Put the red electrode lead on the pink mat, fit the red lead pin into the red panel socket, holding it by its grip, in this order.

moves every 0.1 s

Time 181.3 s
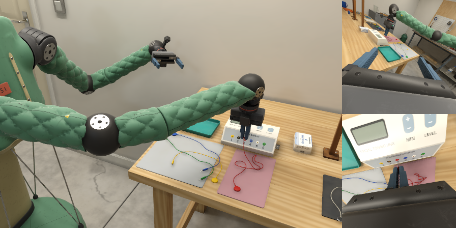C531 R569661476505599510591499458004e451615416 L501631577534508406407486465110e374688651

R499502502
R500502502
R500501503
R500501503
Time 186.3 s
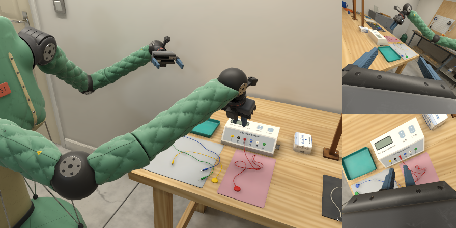C531 R562642471529588538580500440024e441625385 L501631577534508406407486465110e374688651

R491503494501504499500
R483507487501508499500e489518485
R474513479502512498500
R468517475503514497500
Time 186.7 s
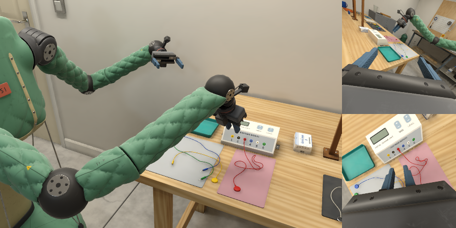C531 R555645466535587535573499431024e436631377 L501631577534508406407486465110e374688651

R465519473503515497500
R464520473503516497500
R466522475502515497500
R468526475502514498500
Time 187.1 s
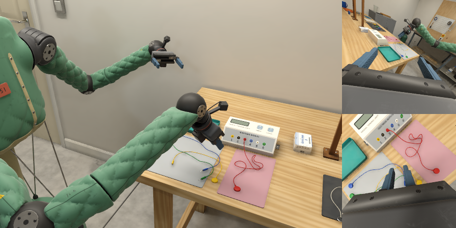C531 R539656454547583528553499415024e422641361 L501631577534508406407486465110e374688651

R474526481502510499500
R479525484502507499500
R484520489501505499500
R489513492500504499500
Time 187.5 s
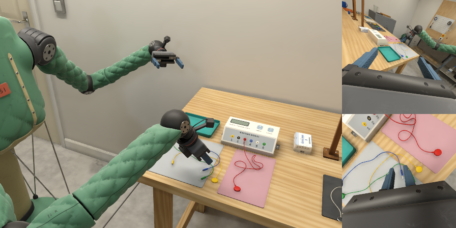C531 R532665449552582525544500410024e412650353 L501631577534509406407486465110e374688651

R494506496
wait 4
R499498499
hold
hold
R499499499
hold
hold
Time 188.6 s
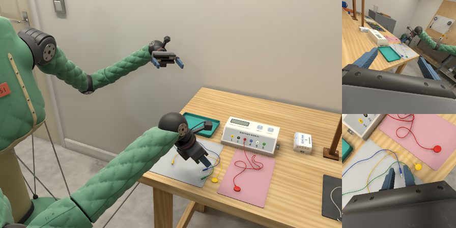C531 R531667448552582524543499410024e411651352 L501631577534508406407486465110e374688651

R501505500501498500491
R503511501501497500500
R502513501500497501500
R501511501
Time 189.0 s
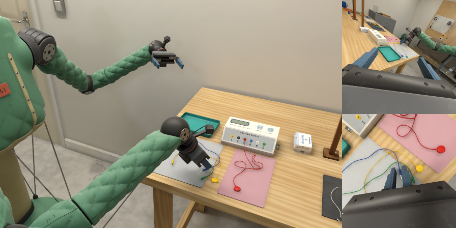C531 R532671448551582527546500411015e411652353 L501631577534509406407486465110e374688651

R500507500
R499505499
hold
hold
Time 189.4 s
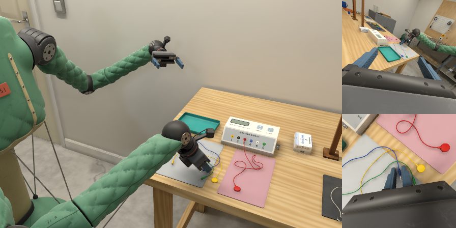C531 R532674448550582527547500411015e410653353 L501631577534508406407486465110e374688651

hold
R499498500500500499485
hold
hold
hold
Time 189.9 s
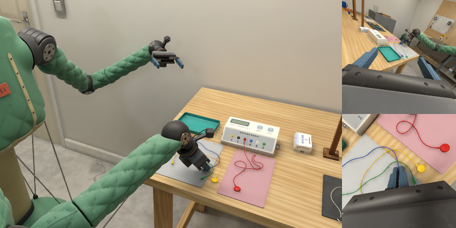C531 R532674448551582527546500411004e410653353 L501631577534508406407486465110e374688651

hold
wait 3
R494497497500494500500
R489496495500489501500
R486496494501485500500
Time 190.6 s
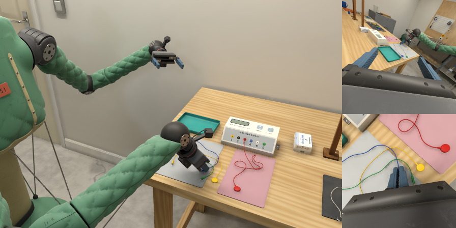C531 R530673447548582530553500415004e409653351 L501631577534508406407486465110e374688651

R485497495501483500500
R486499494500482500500
R487499495500483500500
R487500495500483500500
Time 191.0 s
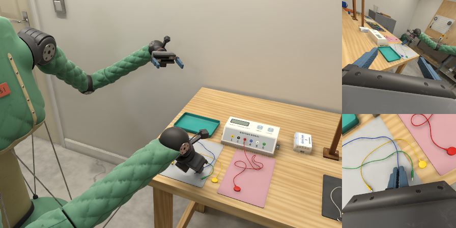C531 R525673445539582541573500431004e405652347 L501631577534509406407486465110e374688651

R487500495500484500500
R489499496500486500500
R492499497501489501500
R495499498
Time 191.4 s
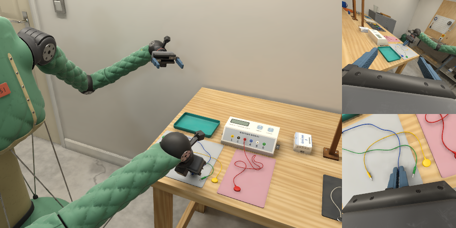C531 R521673444530582549585500447004e403651345 L501631577534508406407486465110e374688651

hold
hold
hold
R499498499500500499518
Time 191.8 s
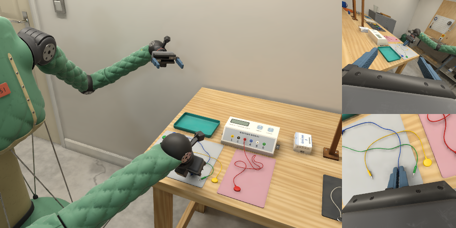C531 R520674444529582549585501448004e403651344 L501631577534508406407486465110e374688651

hold
hold
hold
R499492500
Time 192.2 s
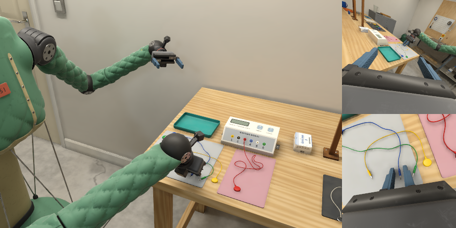C531 R520673444530582549586500448022e403651344 L501631577534508406407486465110e374688651

R499481500499500500500
R497467497499503499500
R493457492500507499500
R490453489500511500500
